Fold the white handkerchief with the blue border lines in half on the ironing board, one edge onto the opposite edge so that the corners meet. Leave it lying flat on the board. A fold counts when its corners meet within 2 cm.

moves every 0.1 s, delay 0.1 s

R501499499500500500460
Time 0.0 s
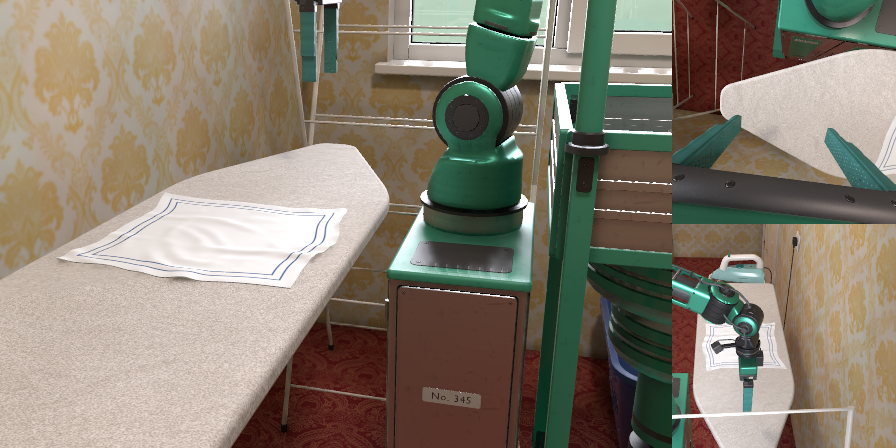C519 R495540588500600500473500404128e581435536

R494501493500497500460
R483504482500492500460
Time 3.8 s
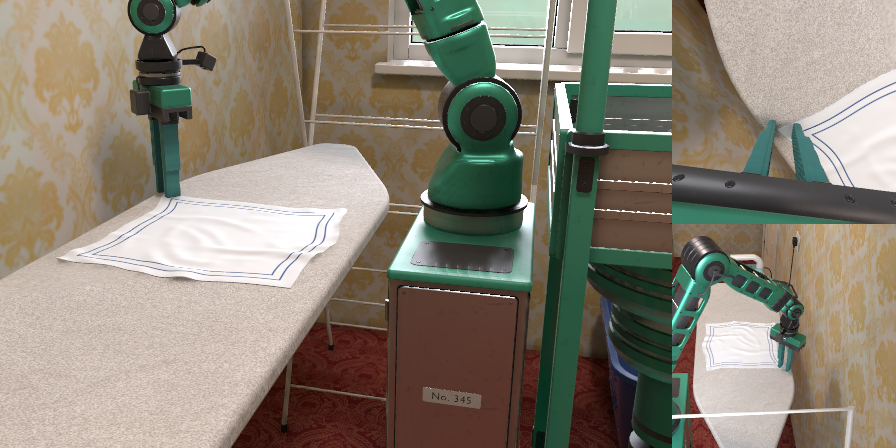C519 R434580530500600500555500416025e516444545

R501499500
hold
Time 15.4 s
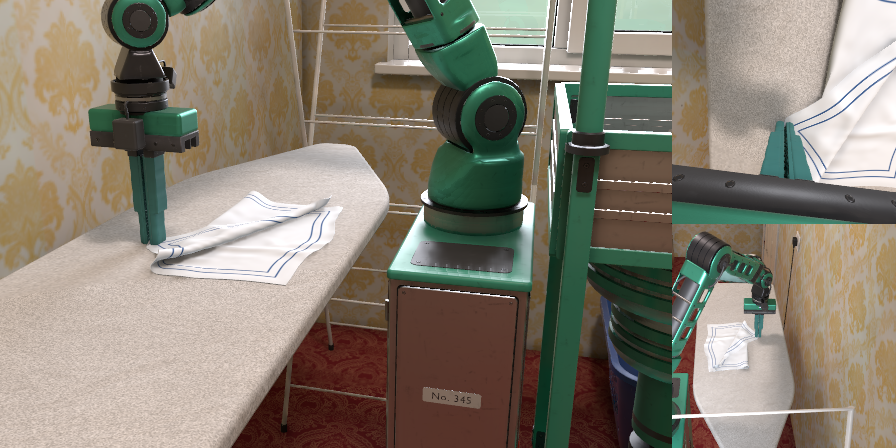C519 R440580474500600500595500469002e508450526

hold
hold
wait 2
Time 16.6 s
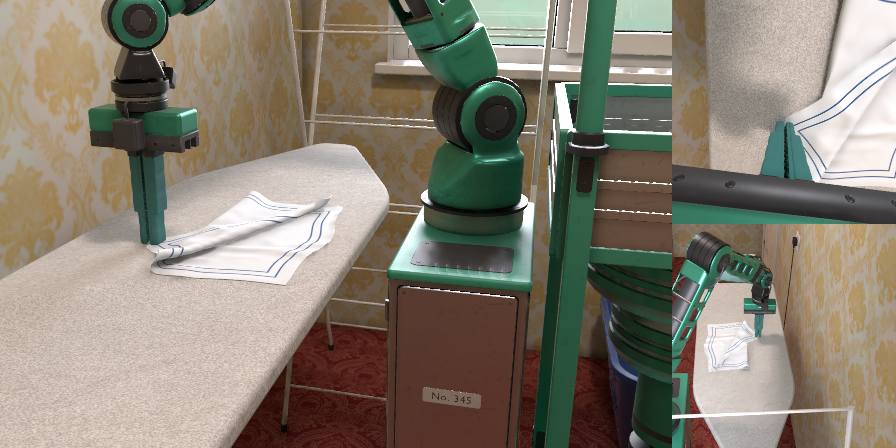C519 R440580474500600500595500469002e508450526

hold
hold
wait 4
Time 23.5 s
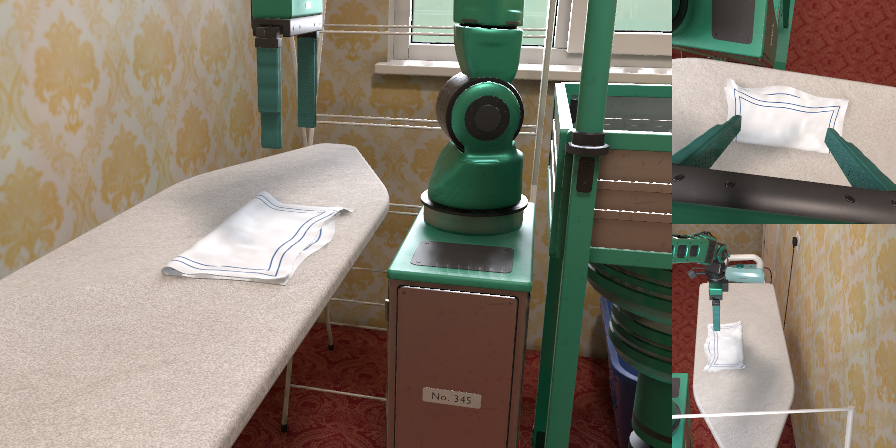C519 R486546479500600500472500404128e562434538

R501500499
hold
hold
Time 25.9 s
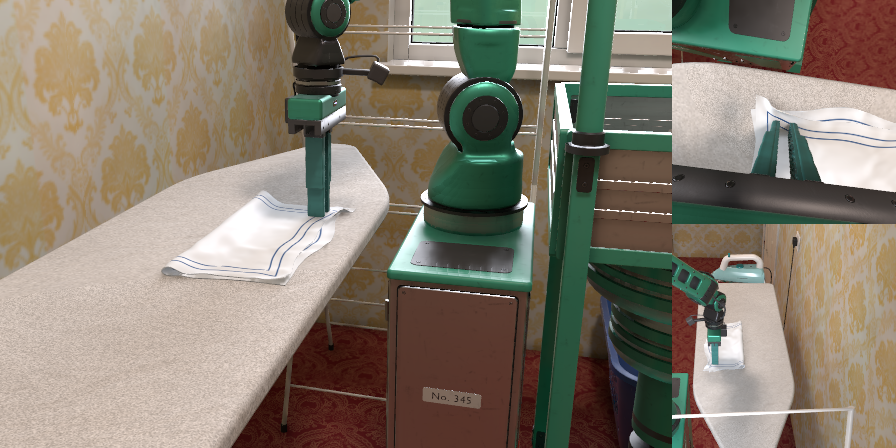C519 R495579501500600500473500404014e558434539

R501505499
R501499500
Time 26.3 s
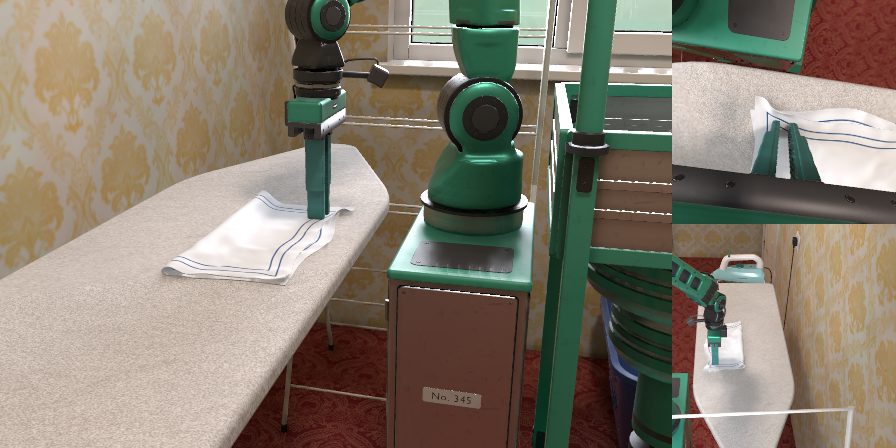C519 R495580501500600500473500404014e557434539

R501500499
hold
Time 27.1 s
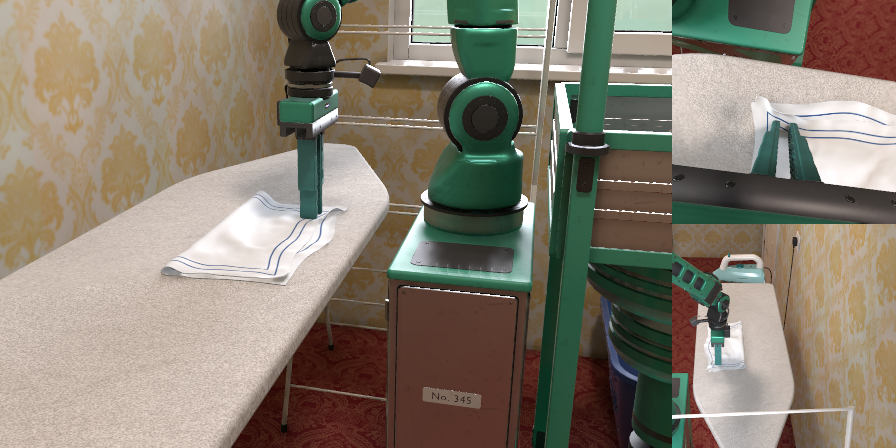C519 R492580502500600500473500404014e555434539

R497497500
R500486499
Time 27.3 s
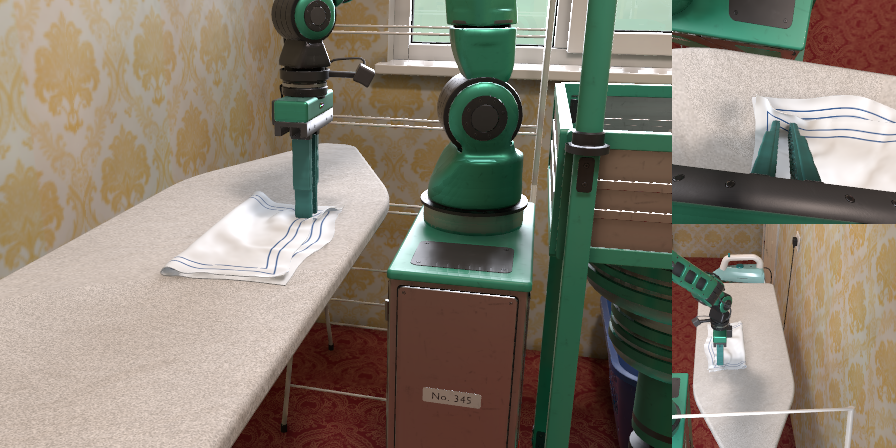C519 R490580503500600500472500404014e554434539

R501476500
R502478500
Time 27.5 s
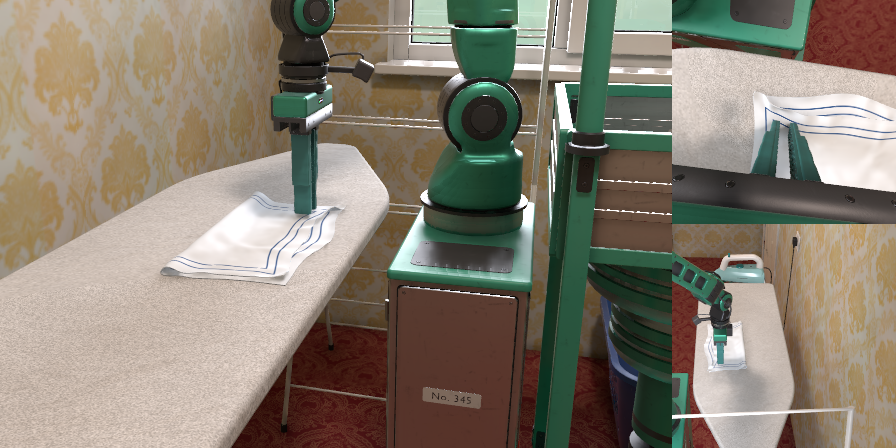C519 R490577503500600500473500404014e555434539

hold
hold
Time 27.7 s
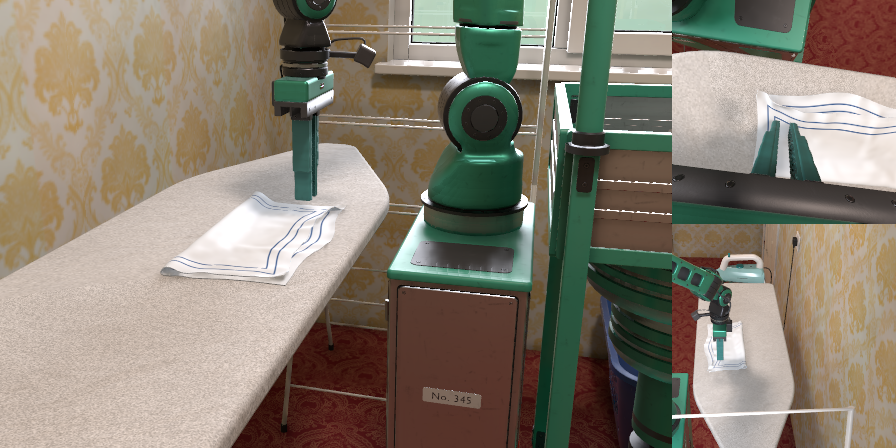C519 R490573503500600500473500404014e561434539

hold
R501486498500500500511
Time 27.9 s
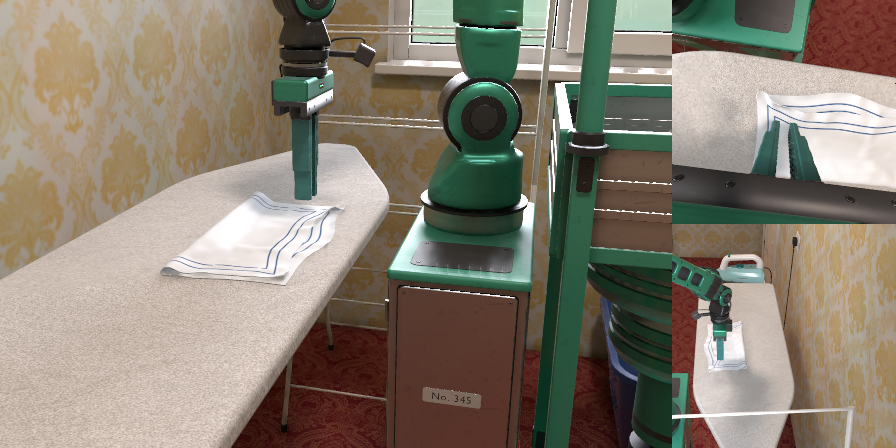C519 R490573503500600500472500404014e561434539

R500472496500500500540
R500459491500500501540
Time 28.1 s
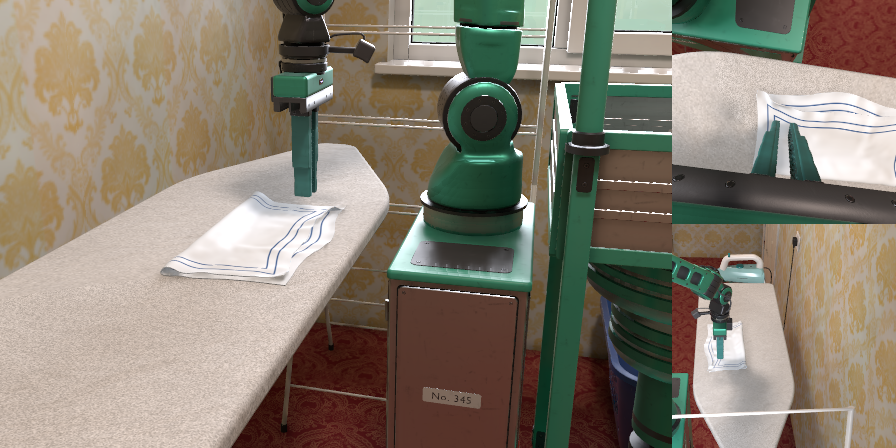C519 R490570502500600500472500404019e562434539

R498456484500500500540
R498457475500500500540
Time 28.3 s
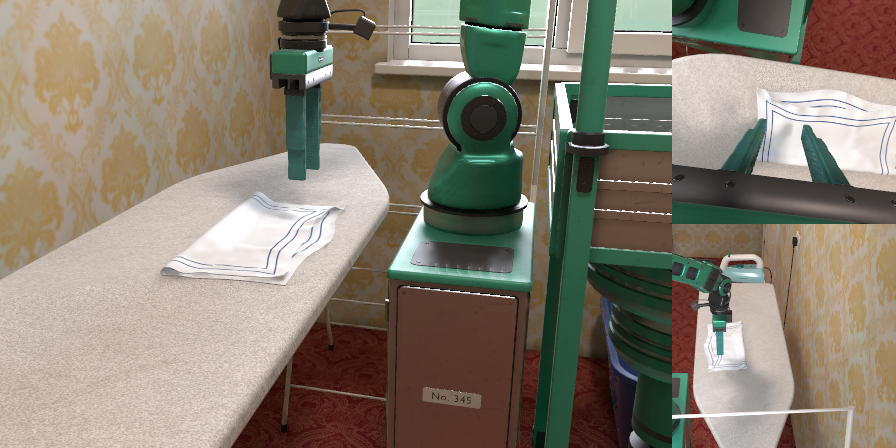C519 R490561500499600500472500404069e569434539

R496463468500500499540
R496472463500500500534
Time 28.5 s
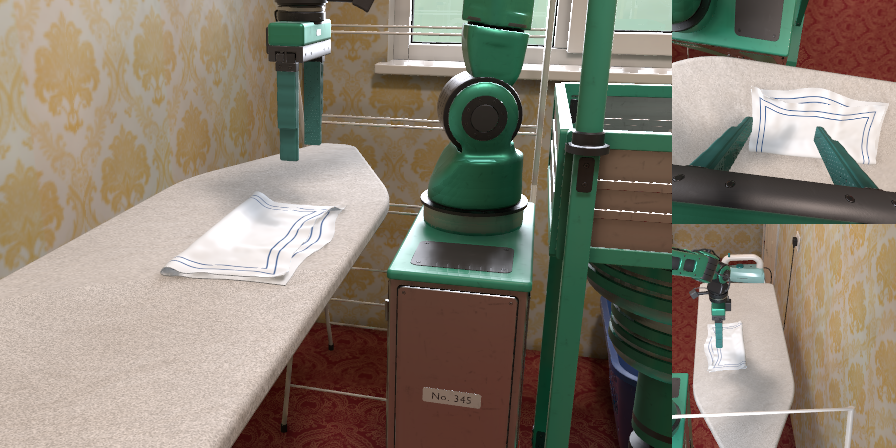C519 R489553495499600500472500404109e572434539

R495479461
R496488466
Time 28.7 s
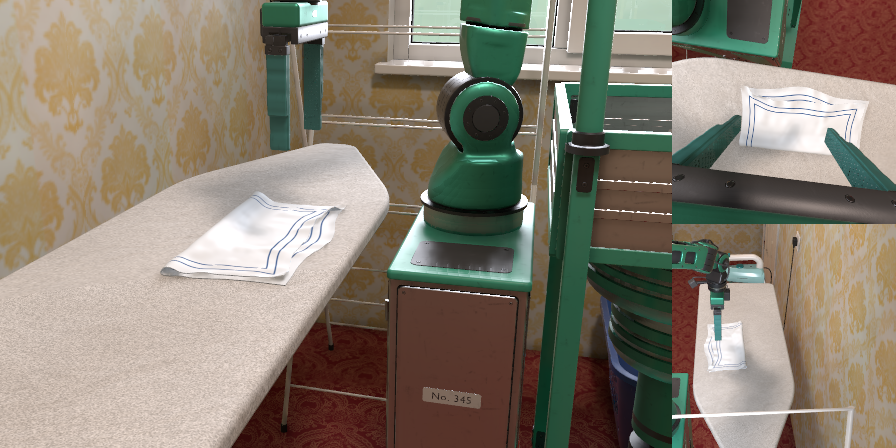C519 R488548488499600500472500404128e570434539

R497493473
R500497485
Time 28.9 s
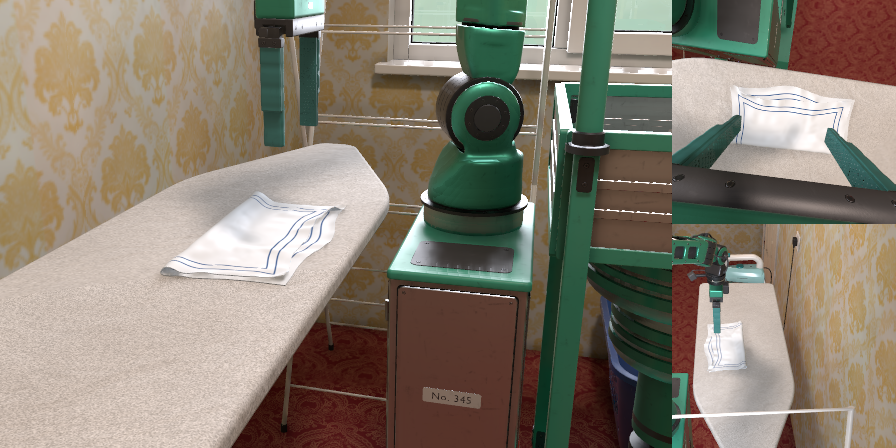C519 R487545481499600500472500404128e565434538

R501499494
R501500499500500500500
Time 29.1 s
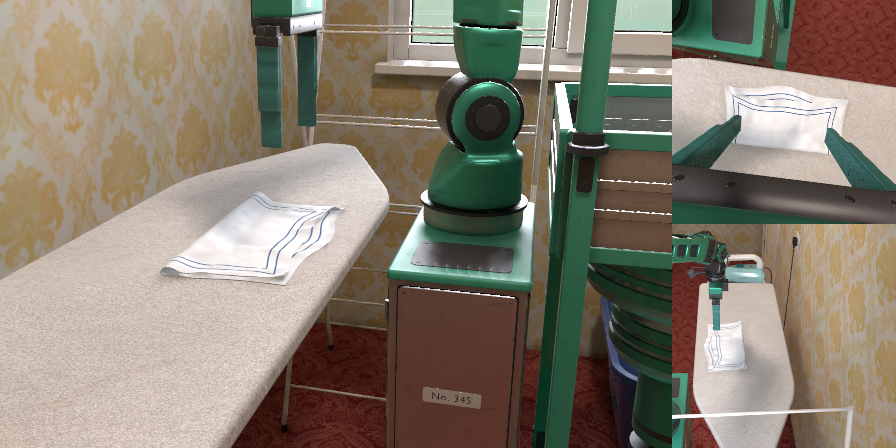C519 R486545479500600500472500404128e562434538

hold
hold
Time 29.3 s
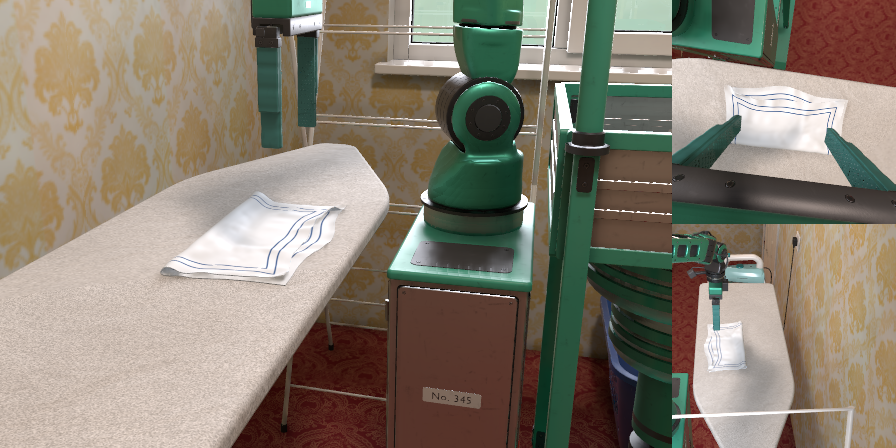C519 R486545478500600500472500404128e562434538

hold
hold
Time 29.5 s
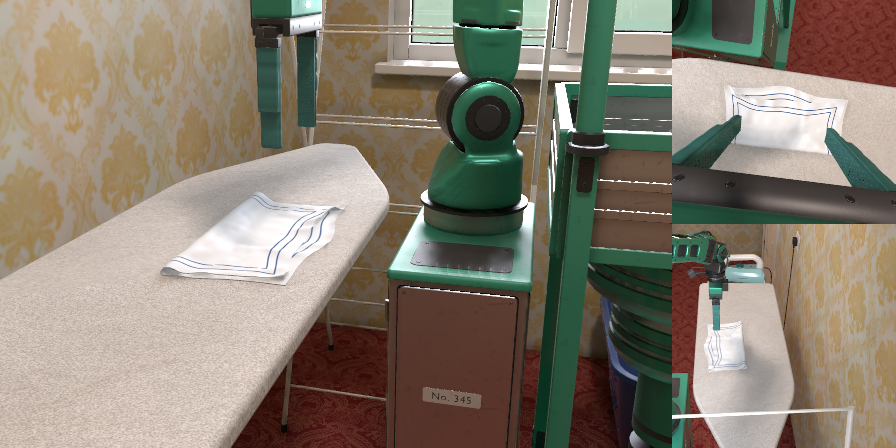C519 R486545478500600500472500404128e562434538

hold
hold
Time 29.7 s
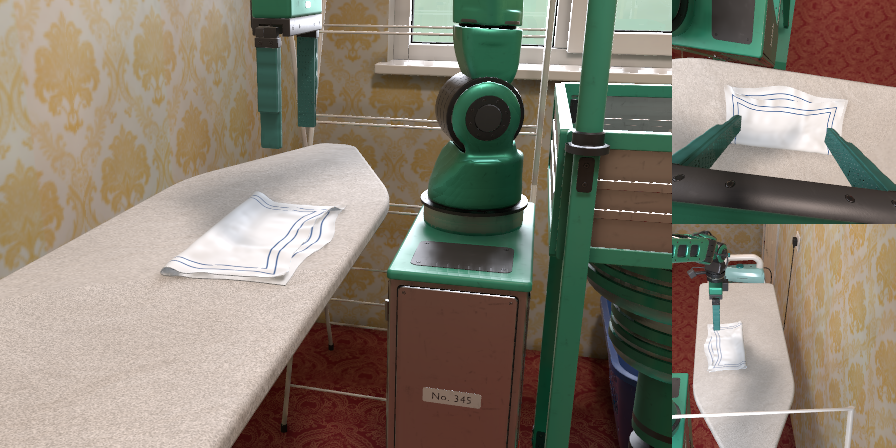C519 R486545478500600500472500404128e562434538

hold
hold
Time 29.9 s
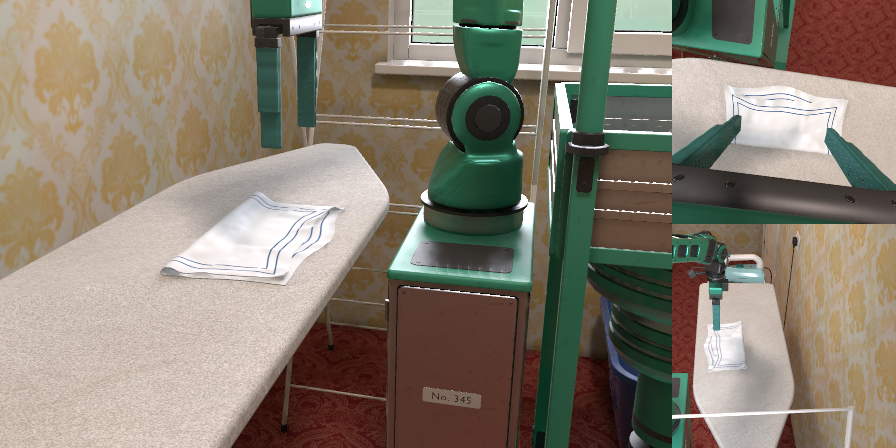C519 R486545478500600500472500404128e562434538

hold
hold
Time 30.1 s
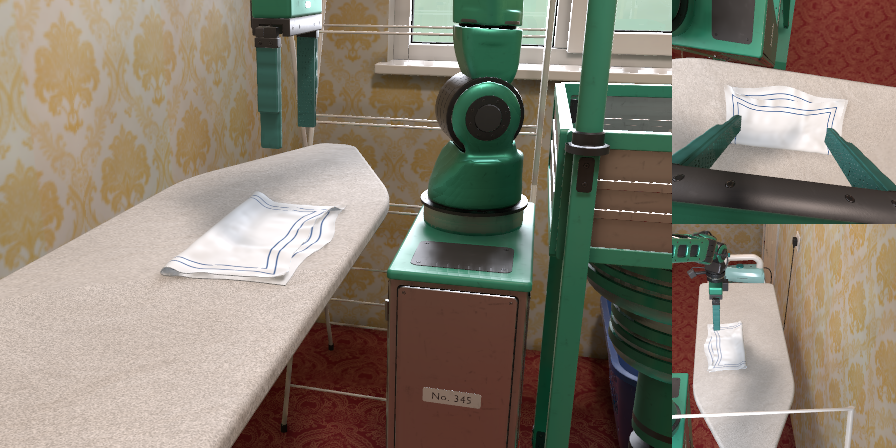C519 R486545478500600500472500404128e562434538

done
